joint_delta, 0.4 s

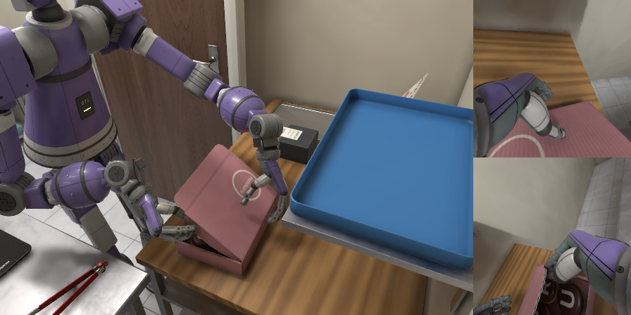R joints 8 17 -32 114 -29 -61 144, 459 -94 130, 77 51 -39, 39 -85 -35, 2, tips 16 36 125, 21 52 126, 5 55 125, -13 53 122. L joints 61 19 -47 57 62 -62 45, 573 51 112, -29 -61 -73, -89 -10 44, 70, tips 15 -5 125, 21 -90 126, 4 -90 126, -13 -89 122. Torso joints 526. Base. Camera 893 -538 818, -43 66 -62, 86 51 -4

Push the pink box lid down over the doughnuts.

R502503500500511503497498t502511497i500492497m500493497r501498499 L478506498518492512507526t500517498i500484498m500483499r500482499 B500500500
